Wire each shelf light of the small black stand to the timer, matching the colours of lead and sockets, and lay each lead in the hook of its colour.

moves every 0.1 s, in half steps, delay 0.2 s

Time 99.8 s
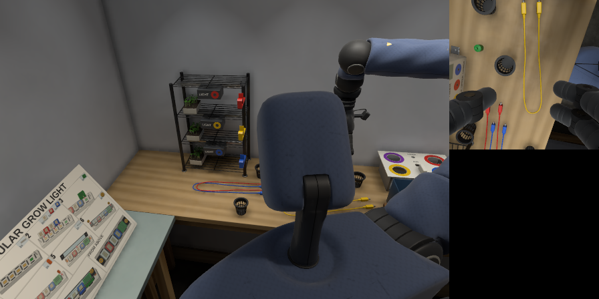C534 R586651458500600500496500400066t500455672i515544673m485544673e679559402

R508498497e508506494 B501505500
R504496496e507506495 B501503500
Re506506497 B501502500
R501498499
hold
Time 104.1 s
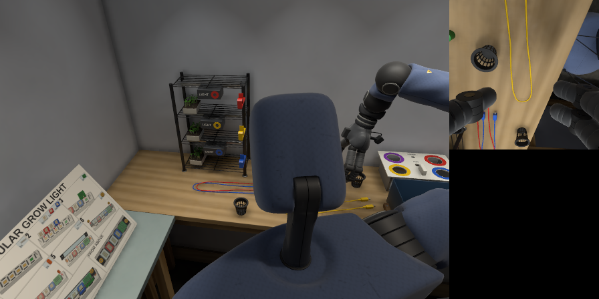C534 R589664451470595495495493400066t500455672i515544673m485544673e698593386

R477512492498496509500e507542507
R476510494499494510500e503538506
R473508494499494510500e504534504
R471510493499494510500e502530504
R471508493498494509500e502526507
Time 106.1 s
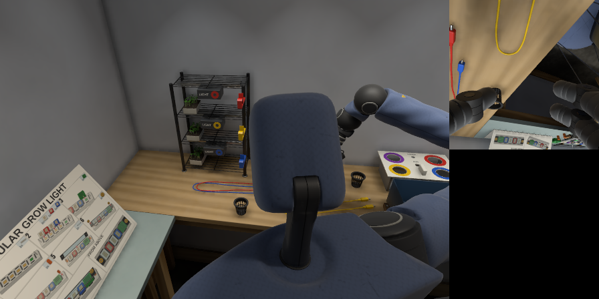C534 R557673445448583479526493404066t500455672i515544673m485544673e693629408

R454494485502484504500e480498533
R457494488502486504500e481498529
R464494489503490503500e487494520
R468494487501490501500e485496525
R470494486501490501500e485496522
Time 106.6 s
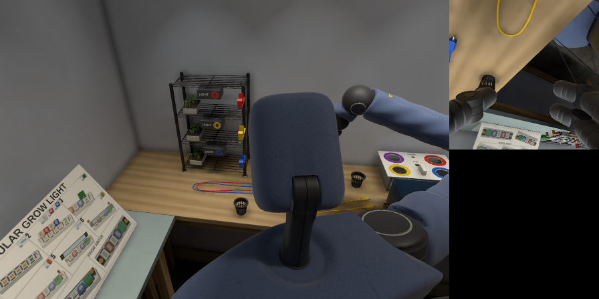C534 R547672442448581474538495407066t500455672i515544673m485544673e687628418

R470494488501488501500e485492525
R471492487501488501500e485488522
R471492487503490500500e482490522
R474492487503490500500e487488520
R475492488503490500500e485486519
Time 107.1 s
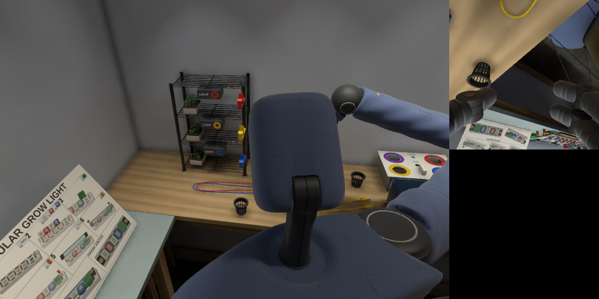C534 R540671440450581470546496411066t500455672i515544673m485544673e682626424

R477492490503490500500e487484518
R478494488503492500500e485486513
R478492488504492498500e485484516
R480494489504492498500e484484515
R483494489503492497500e486482515
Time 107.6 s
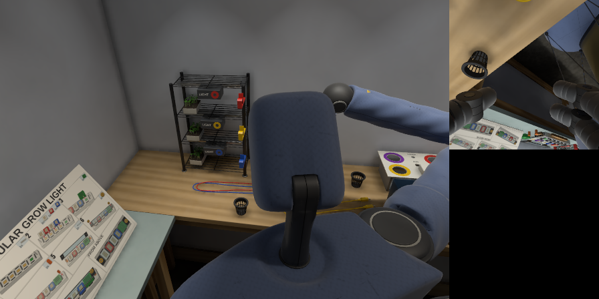C534 R534670438452582468553498415066t500455672i515544673m485544673e677623431

R484492491501492499500e489482512
R485492489504492498500e488482510
R485494489504494498500e488482508
R487494491503494497500e489480509
R488494492501494499500e489484506
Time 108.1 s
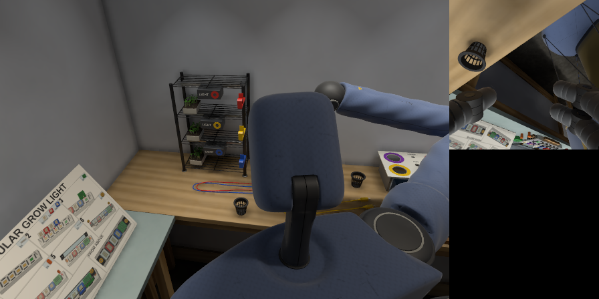C534 R530669436456584468559500419066t500455672i515544673m485544673e672617436

R488494492503494497500e492484509
R490494493503494497500e493482507
R491494492503494497500e492482506
R493494493e494484500
R493496493504496498500e496488502
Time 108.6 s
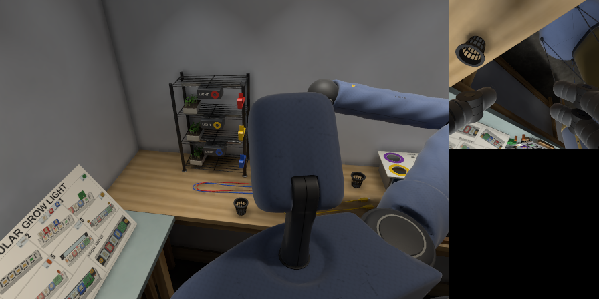C534 R528668434460585467563500423066t500455672i515544673m485544673e668612439

R494496495504496498500e496490502
R494496495503496497500e497488503
R494496495e497488500
R494496495501498499500e496488499
R497496494501496499500
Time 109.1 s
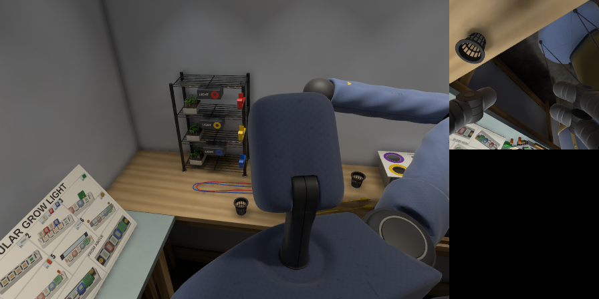C534 R526667433463587468566500425066t500455672i515544673m485544673e665607441

R497496494
R497496494501498499500
Re501492496
R497496497501498499500
hold
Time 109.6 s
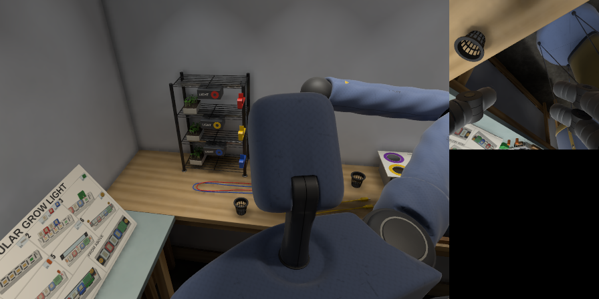C534 R526667433464588467568500426066t500455672i515544673m485544673e664605442

R498496496501500499500
R498498496
hold
hold
hold
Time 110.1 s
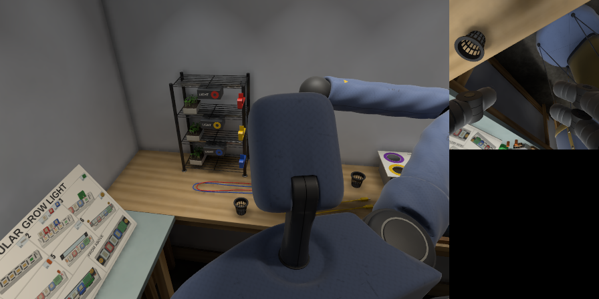C534 R526667433465588468568500427066t500455672i515544673m485544673e663603442

hold
hold
R499498499
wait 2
R496500499501496499500t500499501i500500502m500501502
R481508512510480493500i500501502
R466520525518464487500
R452526534525454482500e380444574
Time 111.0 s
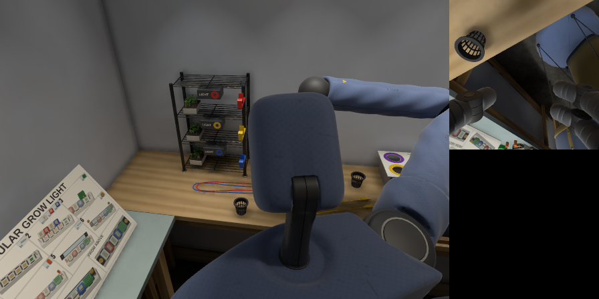C534 R525667433467589468570500428067t500455673i515544674m485544674e662602443

R448530536530448482500e371440569
R448530536533444482500e365438561
R444536540538442486500e366424542
R438540546539440490500e371398519
R448552539534450493500e393404504
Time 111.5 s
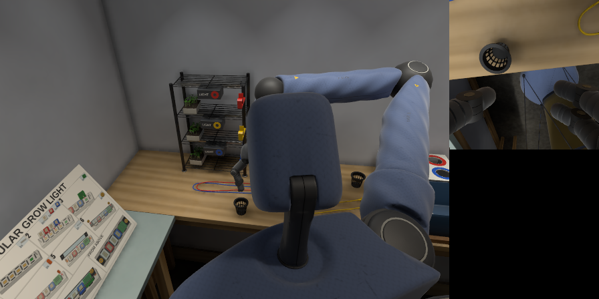C534 R514676443492598480594501466068t500454673i515545675m485545675e632589460

R464562527522468496500e423432497
R485548513514484499500e462468497
R496520504e490490499
hold
hold
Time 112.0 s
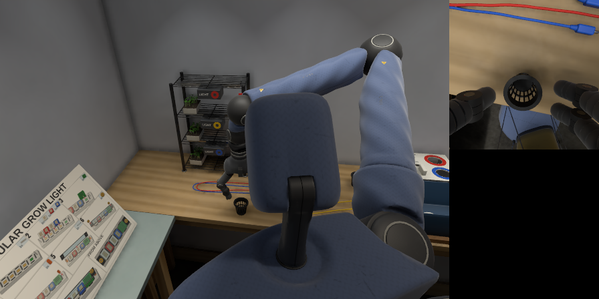C534 R505689452501600500600499497068t500454673i515545675m485545675e607570463

R495514490500502500500
R492530485
R492540488
R497538494
R500540497
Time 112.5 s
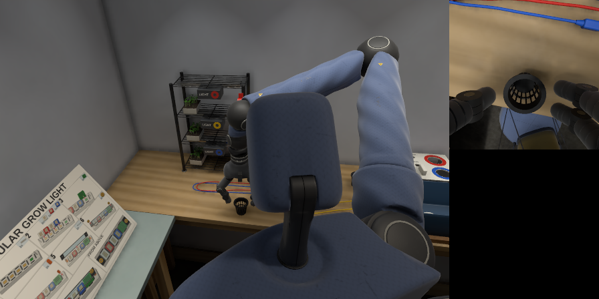C534 R504693450500600500600500496068t500454673i515545675m485545675e605571464

R500536497e499524510
R498524496e500514506
hold
hold
hold
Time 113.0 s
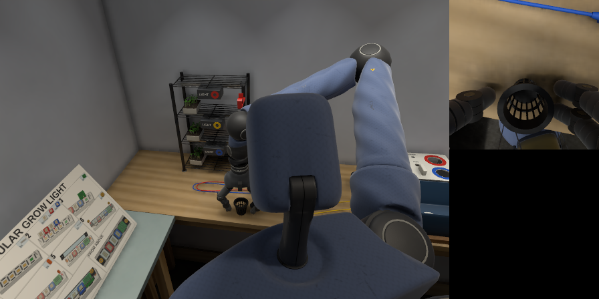C534 R504702450500600500600500496068t500454673i515545675m485545675e603576467

Rt500503496i500496494m500496494
R499498499t500505492i500495492m500495492
Rt500505492i500495492m500495492
Rt500504494i500496493m500496493
Ri500495493m500496493
Rt500501498i500495494m500496494
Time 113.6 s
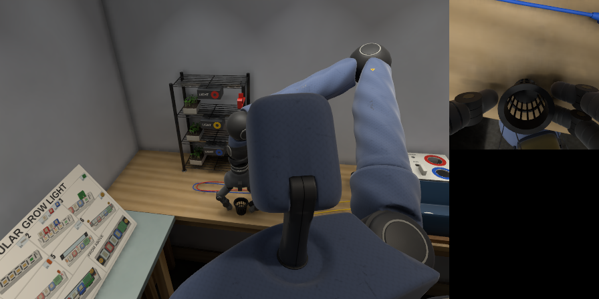C534 R504702450500600500600500496058t500459666i515539668m485539668e603576467

Rt500501497i500496496m500496496
Rt500502496i500496499m500496499
Rt500503496i500495500m500495500
Rt500504498i500495500m500495500
Rt500504499i500495500m500495500
